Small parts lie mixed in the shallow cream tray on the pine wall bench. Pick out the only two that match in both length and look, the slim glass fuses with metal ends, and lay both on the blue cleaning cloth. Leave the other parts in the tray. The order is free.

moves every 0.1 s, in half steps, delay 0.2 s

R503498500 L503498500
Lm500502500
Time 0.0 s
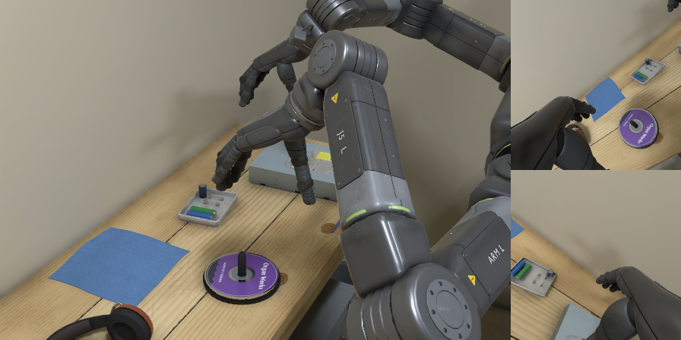C527 R509616542500600500411500545096t515488623i521606624m504606625r487607622l472604602e582582591 L507607450500600500589500455096t515512623i521394624m504394625r487393622l472396602e540601373

Li498500500m500519499r500511501l500502501
Li496500500m500544485r500542494l502524507
Li495500500m501555462r502564467l506554496
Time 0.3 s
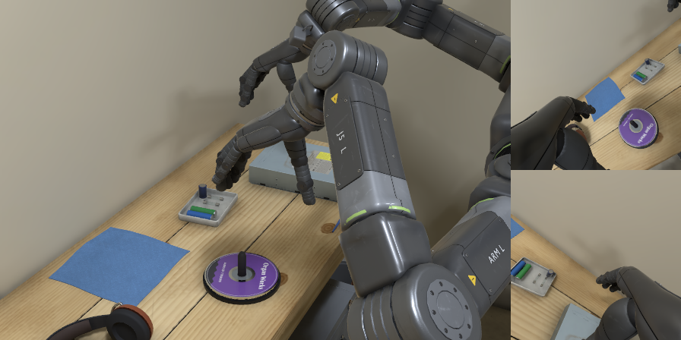C527 R509616542500600500411500545096t515488623i521606624m504606625r487607622l472604602e582582591 L506607449500600500589500455096t515512623i521394624m504399625r488395622l472396603e540601373

Lm502542456r503552448l507561468
Li498500500m502518468r502524453l504538454
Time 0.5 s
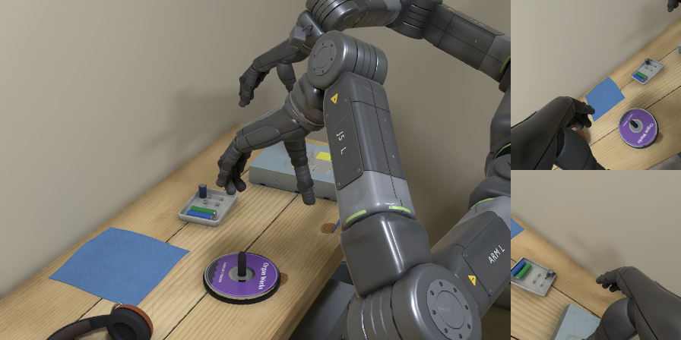C527 R509616542500600500411500545096t515488623i521606624m504606625r487607622l472604602e582582591 L506607449500600500589500455081t515512623i517394624m504438610r488436614l474422609e540601373

Ll502512463
Lm501501494l500500483
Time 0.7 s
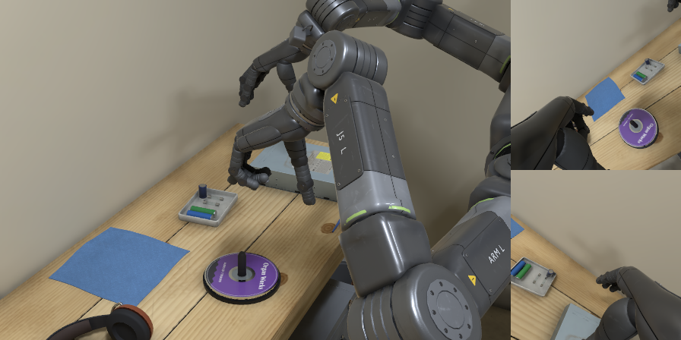C527 R509616542500600500411500545096t515488623i521606624m504606625r487607622l472604602e582582591 L507607449500600500589500455072t515512623i516396624m506456582r490461574l478461577e540601373

Li500501500m500500496r500499497l501500495
R505498504 L500500510500498500500t500494501i500506501l501500498
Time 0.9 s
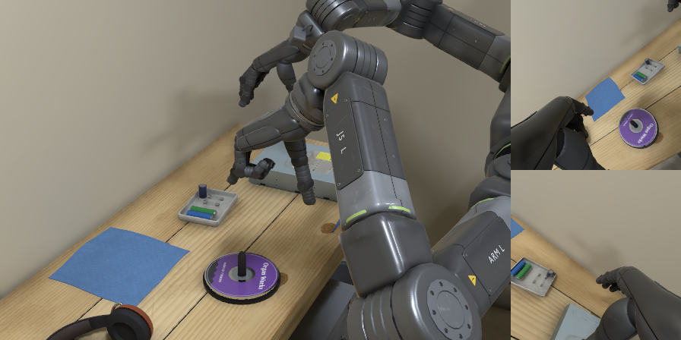C527 R509616542500600500411500545096t515488623i521606624m504606625r487607622l472604602e582582591 L506607449500600500589500455072t515512623i516395624m506456578r490460567l478461562e540601373

R509498506 L496506525500492500500t500489501i500511501m500500498
R515498511 L490514540500488500500t500488501i500515498l500500499
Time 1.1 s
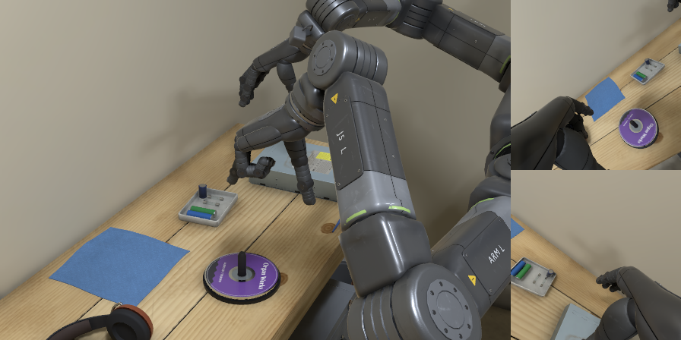C527 R509616542500600500411500545096t515488623i521606624m504606625r487607622l472604602e582582591 L506607450500600500589500455070t515511623i516397624m506456575r490460566l479461560e540601373

R522498516 L487518549500486500500t500489499i499514492
R528498522 L483520555500482500500t500489494i500513485
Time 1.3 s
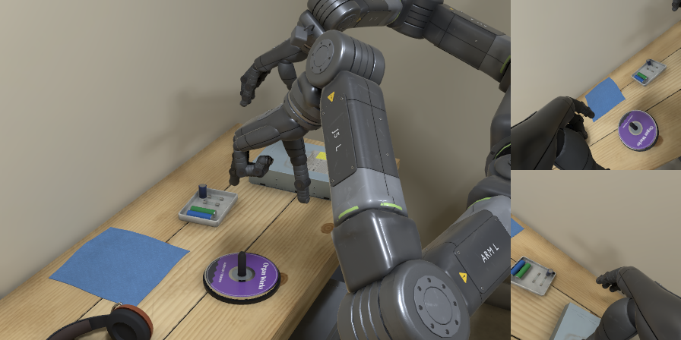C527 R510616543500600500411500545096t515488623i521606624m504606625r487607622l472604602e583583592 L505609454500600500591500459056t515502624i516407625m506456574r490460566l479461560e536601376

R534498522 L482522560500480500500t500487485i501511485
R539498526 L481526569500478500500t500489484i501510491
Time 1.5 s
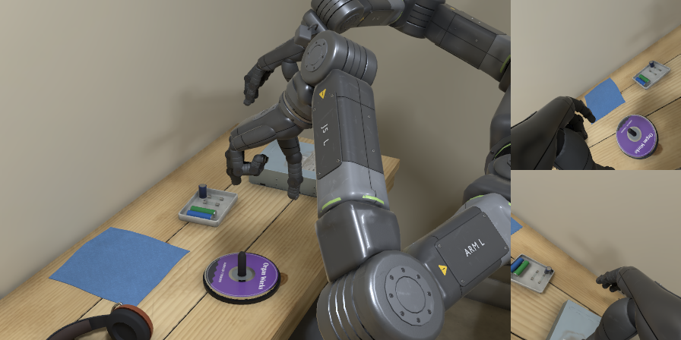C527 R513616546500600500411500546096t515488623i521606624m504606625r487607622l472604602e585583594 L503612460501600500594499466040t515493621i515419614m506456574r490459566l479461560e530601381

R541498529 L479528573500476500500t500492488i501510497e444502579
R542498531 L477528577500476500500t501490494i500506499e451490575
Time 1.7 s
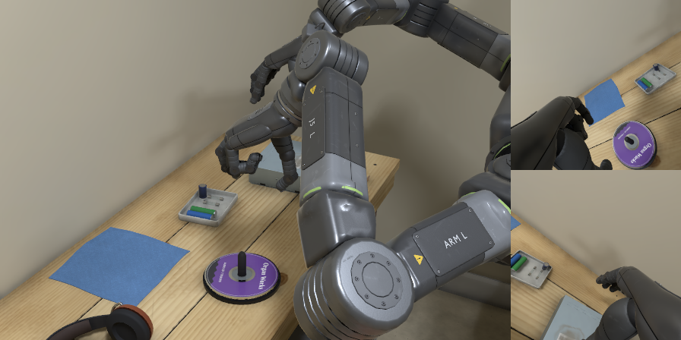C527 R516616547500600500411500546096t515488623i521606624m504606625r487607622l472604602e588583597 L501614465501600500596499471032t516486612i516424608m506456574r490459566l479461560e524602388

R545498531 L476530579500474500500t502490498i501505500e458474575
R544496530 L476530579500474500500t501495500i501504500e464468576
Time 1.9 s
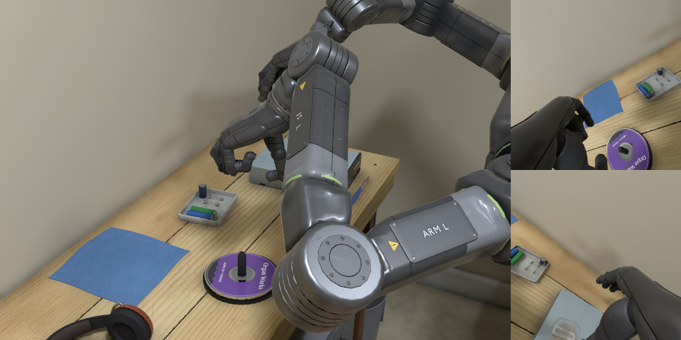C527 R521616551500600500411500545096t515488623i521606624m504606625r487607622l472604602e592583600 L498618475502600500598499482022t516480607i517429608m506456574r490459566l479461560e519602396

R543498528 L476530579500474500500t500499500e468466578
R539498526 L475530581500474500500i500502500e472466580
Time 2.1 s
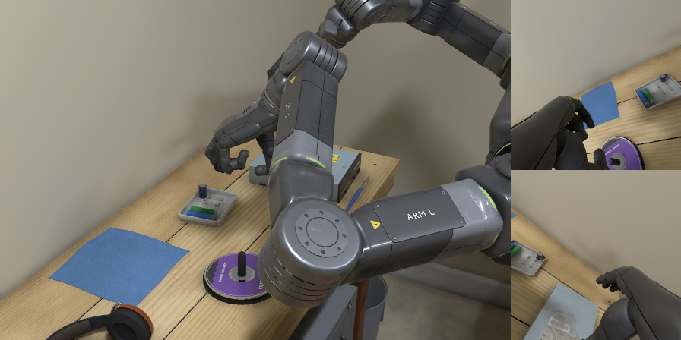C527 R524616554500600500411500546096t515488623i521606624m504606625r487607622l472604602e596584603 L496621481502600500599498489018t517476606i517431608m506456574r490459566l479461560e515598404

R536498526 L475530581500474500500t500498500e477464584
R528498522 L475530578500476500500t500499500e482468587
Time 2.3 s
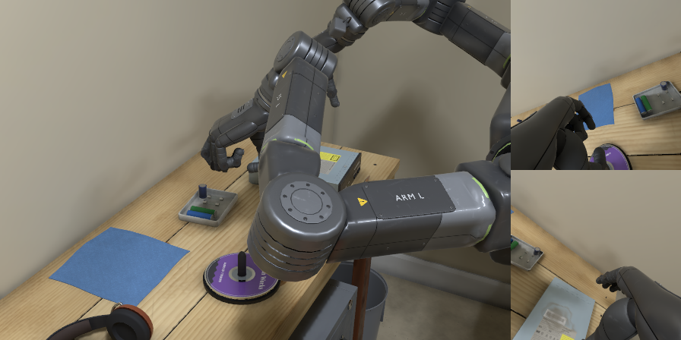C527 R528616556500600500411500545096t515488623i521606624m504606625r487607622l472604602e599584606 L493624489502600500600498498017t517477606i518433608m506456574r490459566l479461560e512595412

R523498515 L475530578500474500500t500498499i500503499m500500499e486472589
R517498510 L475532578500474500500t501498500i500500499m499500500e490482594
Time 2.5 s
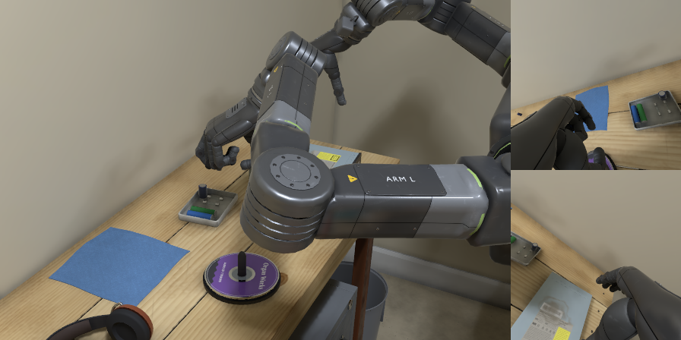C527 R531616559500600500411500546096t515488623i521606624m504606625r487607622l472604602e603585608 L490627497502600500600498507016t517475607i517433608m506456574r490459566l479461560e511591421

L476534575500476500500t500498499i500502499e493498592
R506498501 L478538568500476500500t501498500i500499500m500500501
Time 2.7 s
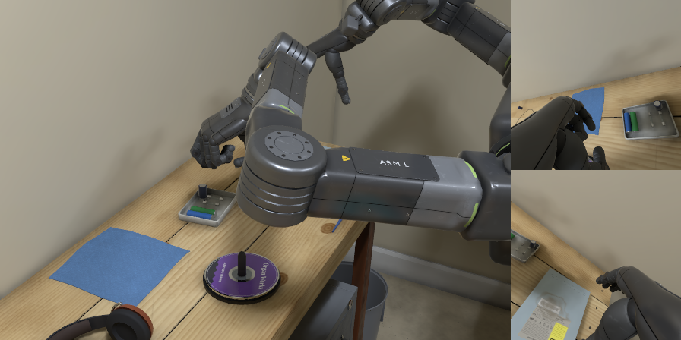C527 R533616560500600500411500546096t515488623i521606624m504606625r487607622l472604602e604585609 L487631507503600500598497518014t517474606i517434607m506456574r490459566l479461560e509589430

L481540561500478500500t500499500i500499501
R502498499 L484540549501480502500
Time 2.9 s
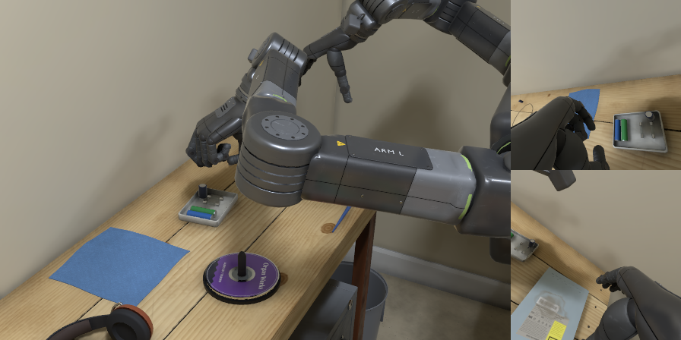C527 R533616560500600500411500545096t515488623i521606624m504606625r487607622l472604602e605585609 L485635513503600500597497525013t517473606i518434607m506457574r490459566l479461560e509590439

L488540538503484500500
L493542525503488500500
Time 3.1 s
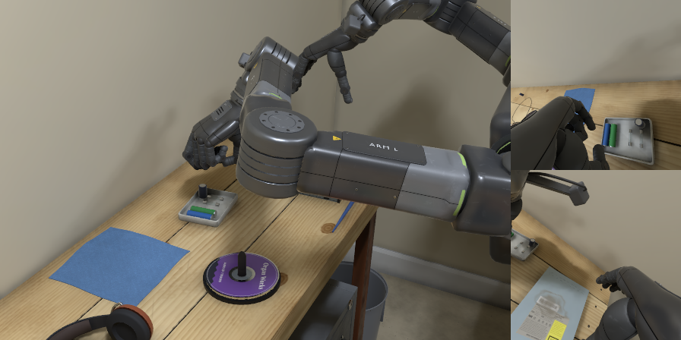C527 R533616560500600500411500546096t515488623i521606624m504606625r487607622l472604602e605585609 L483639518503600500595497531013t517473606i517433608m506456574r490459566l479461560e509592447

L495540514
L499536506
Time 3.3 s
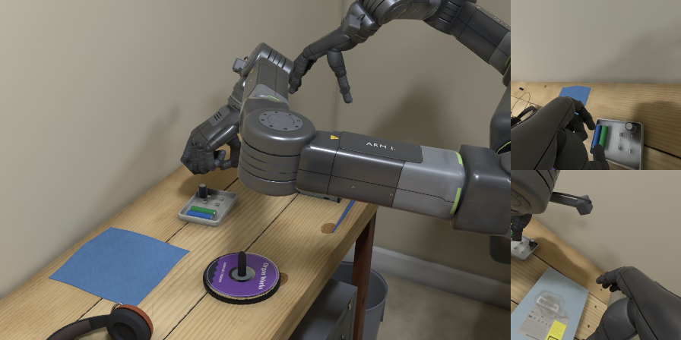C527 R533616560500600500411500545096t515488623i521606624m504606625r487607622l472604602e605585609 L482643522503600501593496536013t517473606i517433608m506456574r490459566l479461560e509595450

L500530500
L502518499
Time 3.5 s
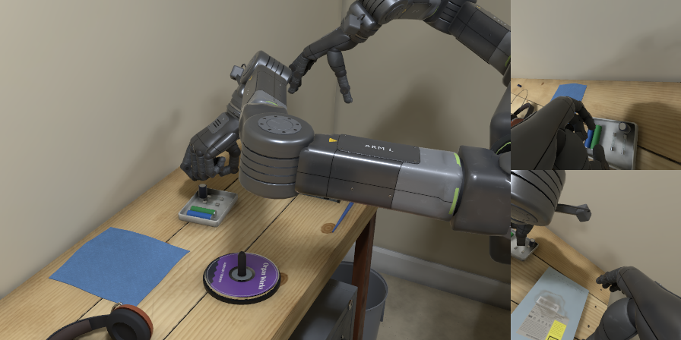C527 R533616560500600500411500545096t515488623i521606624m504606625r487607622l472604602e605585609 L482648522503600501593497536013t517473606i517433608m506456574r490459566l479461560e509597451

hold
hold
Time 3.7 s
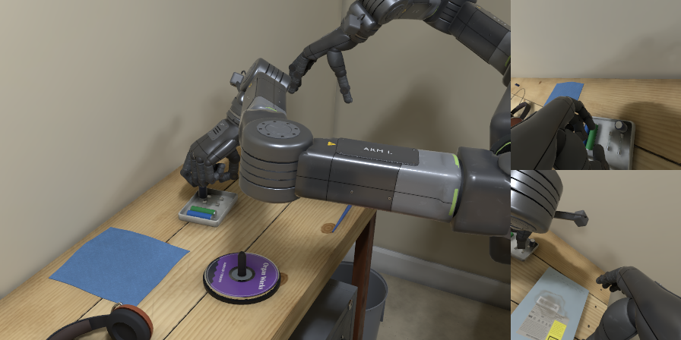C527 R533616560500600500411500545096t515488623i521606624m504606625r487607622l472604602e605585609 L482650522503600502593497536013t517473606i517433608m506456574r490459566l479461560e509599451

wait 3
R503496498 L502496496
hold
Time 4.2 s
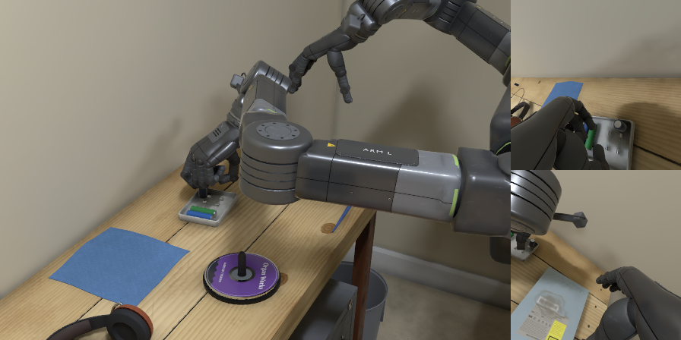C527 R533616560500600500411500545096t515488623i521606624m504606625r487607622l472604602e605585609 L482650522503600502593497536013t517473606i517433608m506456574r490459566l479461560e509599451

hold
hold
